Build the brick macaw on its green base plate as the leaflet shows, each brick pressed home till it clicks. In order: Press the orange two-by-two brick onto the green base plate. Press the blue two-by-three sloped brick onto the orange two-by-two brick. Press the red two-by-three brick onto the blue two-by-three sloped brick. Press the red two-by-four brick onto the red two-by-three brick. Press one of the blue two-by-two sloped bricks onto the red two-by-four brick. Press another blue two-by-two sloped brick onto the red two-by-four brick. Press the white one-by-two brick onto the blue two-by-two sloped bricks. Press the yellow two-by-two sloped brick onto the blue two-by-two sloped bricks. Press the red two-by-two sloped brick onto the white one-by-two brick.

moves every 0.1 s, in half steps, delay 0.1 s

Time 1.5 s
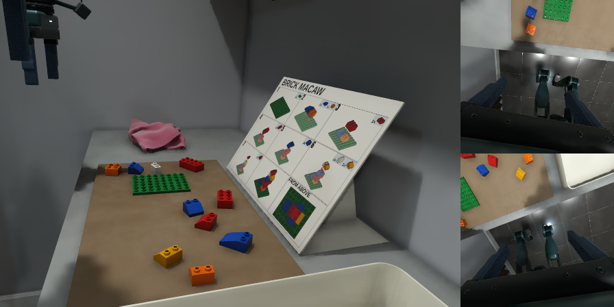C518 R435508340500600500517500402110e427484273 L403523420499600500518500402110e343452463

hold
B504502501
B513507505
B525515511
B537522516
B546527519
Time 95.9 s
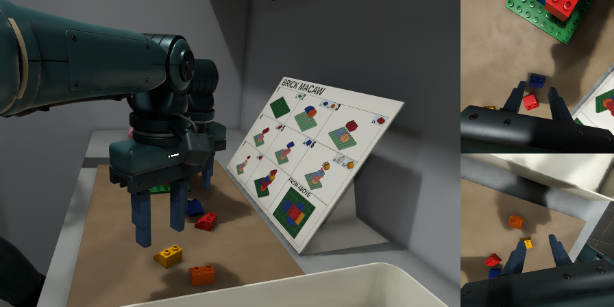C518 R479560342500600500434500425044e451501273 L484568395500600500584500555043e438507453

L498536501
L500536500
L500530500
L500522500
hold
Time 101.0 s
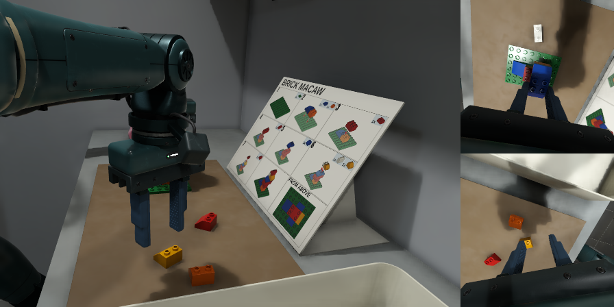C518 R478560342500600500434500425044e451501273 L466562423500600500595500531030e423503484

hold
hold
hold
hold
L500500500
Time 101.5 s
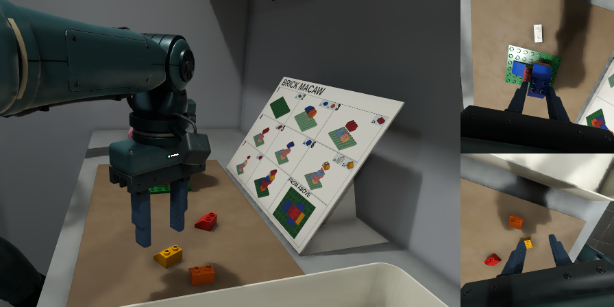C518 R479560342500600500434500425044e451501273 L466562423499600500595500531039e423503484

L500496500
L500484500
L498472504
L487464522500496500500
L473466548500492500484
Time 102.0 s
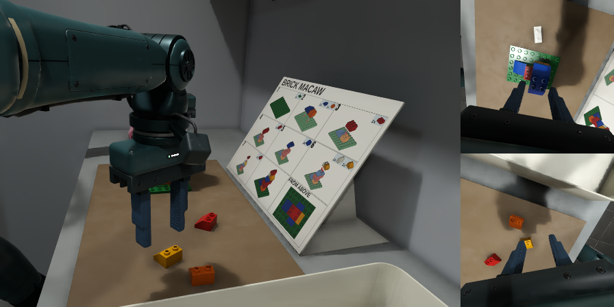C518 R479560342500600500434500425044e451501273 L466558424500600500595500531043e423502484

L464498569500484500500
L459534578500474500500
L463554570500470500500
L473554555500472500500e455518536
L484544532500478500500e473512520
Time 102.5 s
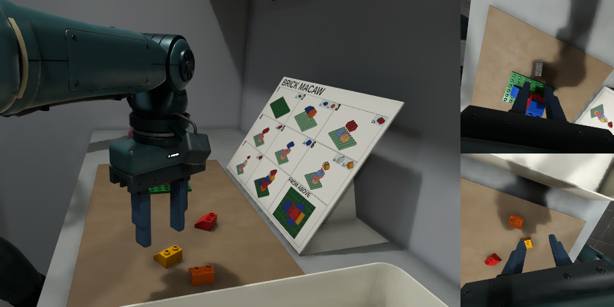C518 R479560342500600500434500425044e451501272 L456563441500600500587500549027e409503498

L492530516500486500500
L496514505
hold
L500500500
hold
L500502500
L500514500
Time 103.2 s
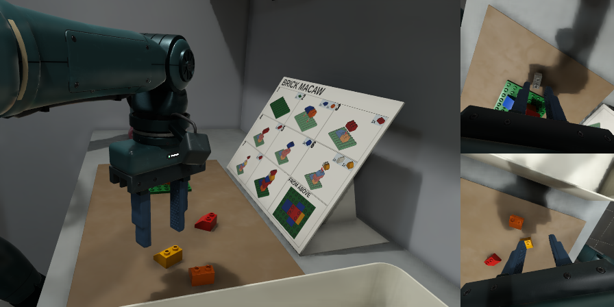C518 R479560342500600500434500425044e451502272 L454568444500600500582500557027e405505501

L502526499500498500500
L502534499
L500536500
L500530500
L500520500
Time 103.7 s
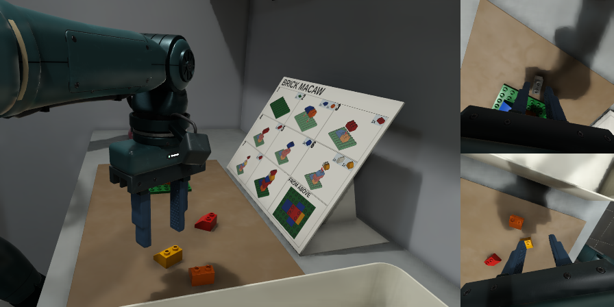C518 R479560342500600500434500425044e451502273 L454575444500600500582500557027e406508500

L500510500
hold
hold
L500500500500500500472
hold
hold
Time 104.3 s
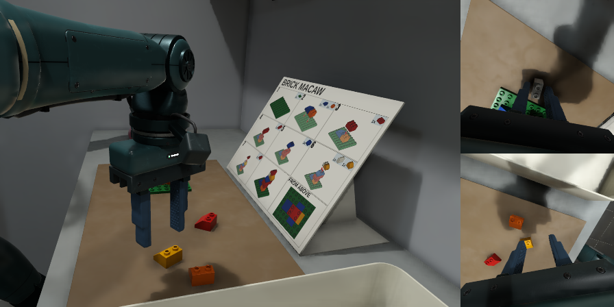C518 R479560342500600500434500425044e451502273 L454577444500600500582500557026e406510500

hold
hold
hold
R502500513 L500490500
R504504529 L500476500
R507520550 L502452496500506500500
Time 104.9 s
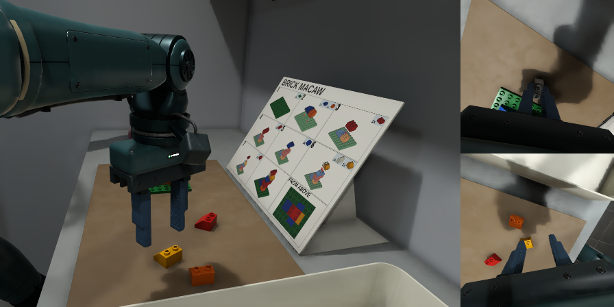C518 R479560343500600500434500425044e452502273 L454577444500600500582500557014e406509500

R507534560500498500500 L503434488500512500500
R505536546e530510537 L510424477500516500500
R504526525e516506521 L515426466501518502500
R502514509e506502508 L520434453501520502500
L524444442500520500500
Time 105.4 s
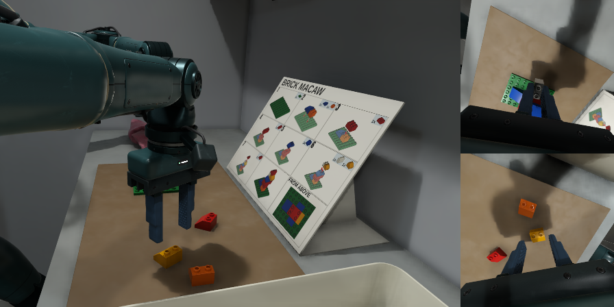C518 R480567354500600500434500425044e460504283 L457560440500600500588500548014e409502498

L526462441500520500500
L525480446500518500500
L517498462500514500500
L510508480500510500500
L502514493
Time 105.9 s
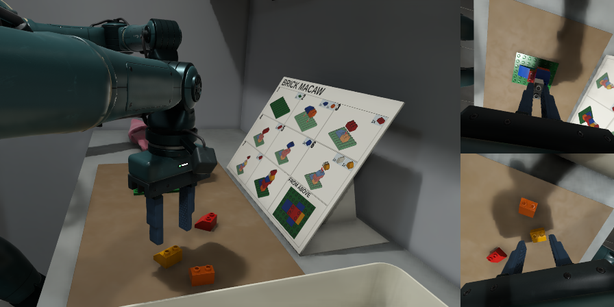C518 R480568355500600500434500425044e460504283 L463551426500600501595500533014e420498487

L502514499
L500508500
hold
hold
hold
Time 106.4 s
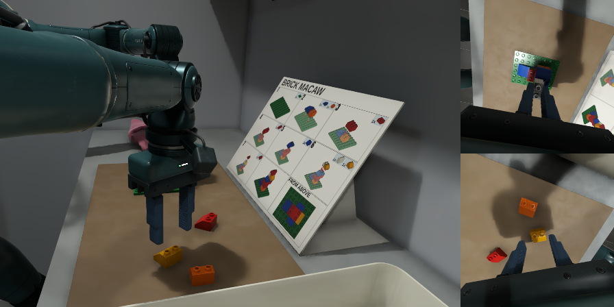C518 R480568355500600500434500425044e460504283 L464554426500600500595500531014e421499487

L502506499
L503512498
L500512500
L498510504
L502504503
L504502499
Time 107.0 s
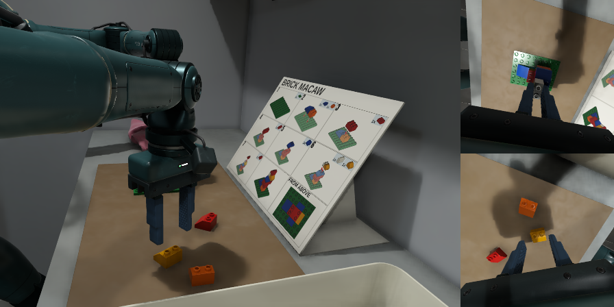C518 R480568355500600500434500425044e460504283 L464556426500600500595500531014e421500487

L499502496
L494502495
L493508498
L497512500
L498516501
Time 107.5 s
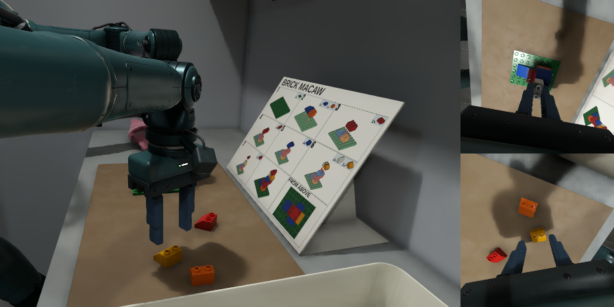C518 R480568355500600500434500425044e460504283 L463556425500600501595500531014e421500487

L498516501
L498518501
hold
hold
R500514500 L500510500
R497528500500502500500 L500502500498500501513
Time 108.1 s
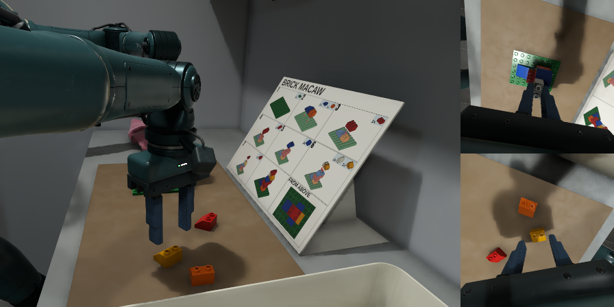C518 R480568355500600500434500425044e460504283 L463557425501600500595499531014e421501487

R497536500
R498534501 L500500500
R498530501
R500522500
hold
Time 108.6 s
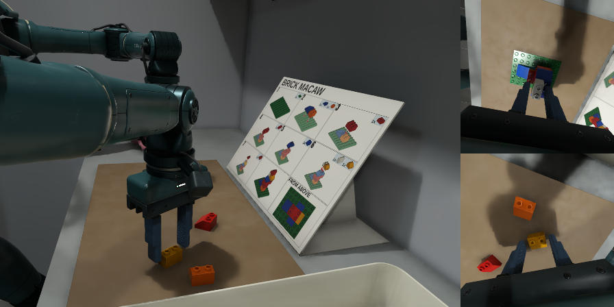C518 R479576355500600500434500425044e460508284 L463557425500600500595500531027e421501487

hold
R500500500
R500500500500500500460
R500500500500500500460
R500500500500500500462
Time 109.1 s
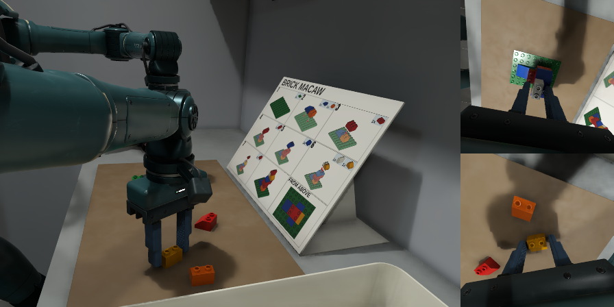C518 R479577354500600500434500425038e460508284 L463557425500600500595500531027e421501487

hold
hold
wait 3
L500486500
R500498500 L495472504
R500488503500502500500 L476462521
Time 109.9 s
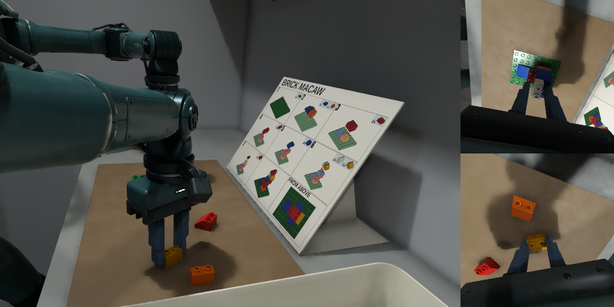C518 R479577354500600500434500425031e460508284 L463556425500600500595500531027e421500487

R500474510500508500500 L450462543e458474544
R495458536500526500500 L430470560
R492448563500546500500 L421480569
R492444583500564500500 L417488572
R491448594500574500500e542480583 L417492572501500502500
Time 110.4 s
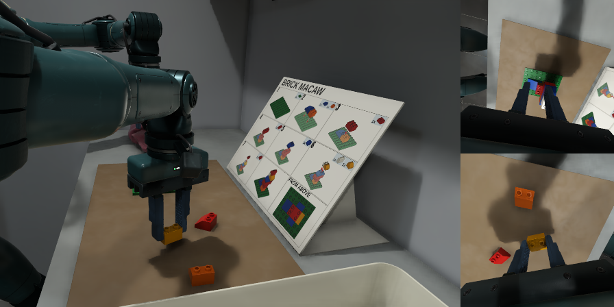C518 R478569362500600500421500439031e463506289 L450547436501600500595500531027e408496499

R489452598500578500500e539476588 L417498572
R489454598502580499500 L418502571
R490456600502580499500 L426508565
R488460601502580499500 L438512554
R489462603503580500500 L459514536
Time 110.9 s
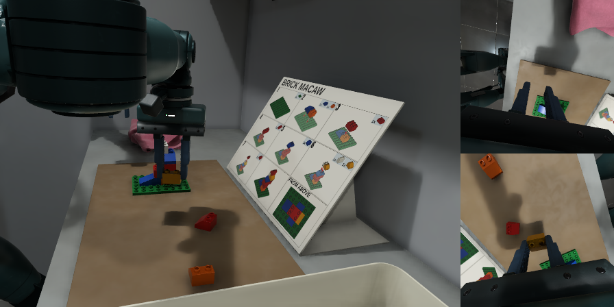C518 R475556387500600499400500505031e472501313 L428547454501600500595499531027e380497512

R488466601501580502500 L479514518
R489470603500580500500 L492510506
R489474603500580500500 L497504502
R489484593502582499500
R491496579502578499500
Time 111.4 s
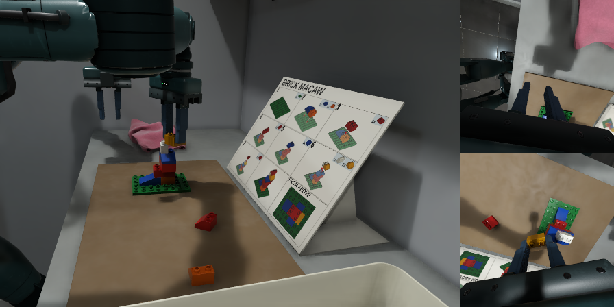C518 R472548412500600499425500566031e472496341 L421549459500600500595500531027e370499513

R494508552500558500500
R498514527500536500500
R500516510502518499500
R500514503
R500508500
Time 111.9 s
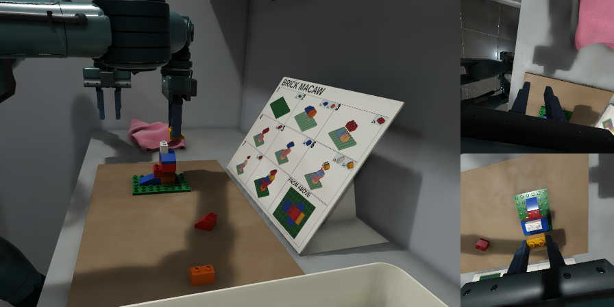C518 R470549427500600500469500595031e469496353 L421549459500600500595500531027e370499513

hold
hold
R499512496
R498522494500502500500
R499524496
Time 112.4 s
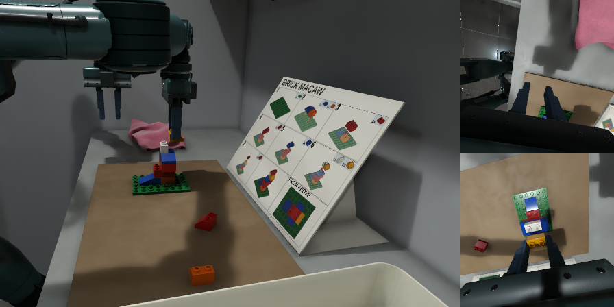C518 R470550427500600500470500595031e469497352 L421549459500600500595500531027e370499513

R499520498
R497516500
R497512500
R498506497
R499502496
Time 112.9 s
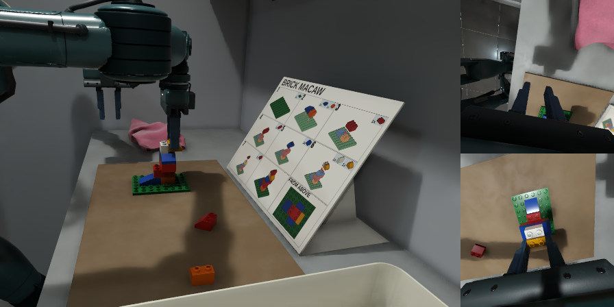C518 R470555427500600500470500596031e469500352 L421549459500600500595500531027e370499513

R498502501
R499502506
R499506506
R500512503
R500516500
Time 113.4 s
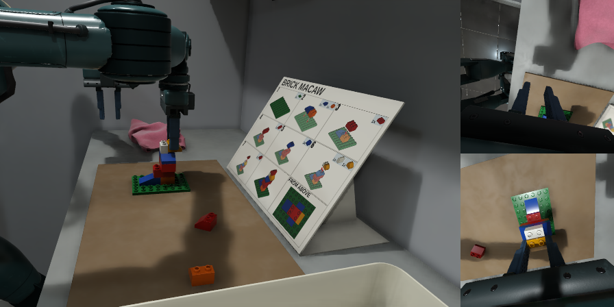C518 R469556427500600500470500596031e469500352 L421549459500600500595500531027e370499513

R499516498
R499516498
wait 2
R500508500
R500502500498500501513
hold
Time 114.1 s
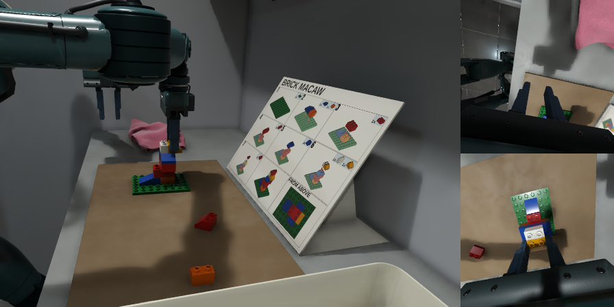C518 R469556427500600500470500596032e469500352 L421549459500600500595500531027e370499513

R500498500
hold
R500496500
R502486499
R504474495500502500500
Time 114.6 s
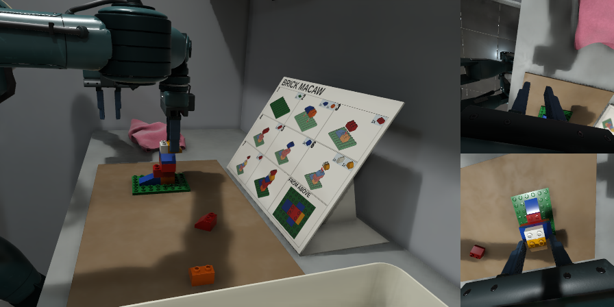C518 R469556427500600500470500596044e469500352 L421549459500600500595500531027e370499513

R514466472500506500500
R528466444500510500500
R542486419500520500500
R546512408500530500500
R548530404500536500500
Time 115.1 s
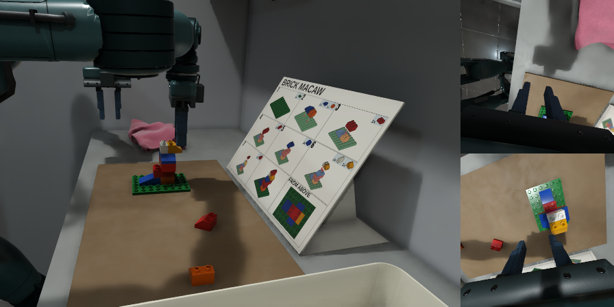C518 R476550414500600500482500598044e472497341 L421549459500600500595500531027e370499513

R548536404500536500500
R547542405499536498500
R543546410499536498500
R537548422498536501500e492512439
R533544438498534501500e490514450
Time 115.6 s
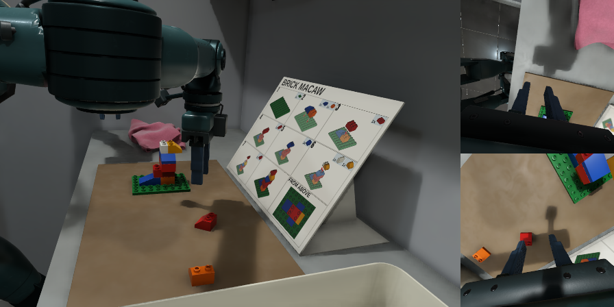C518 R489561389500600500515500599044e473502318 L421549459500600500595500531027e370499513

R522534459500526500500e494512472
R510524480500516500500e496510485
R502512493500508500500
hold
hold
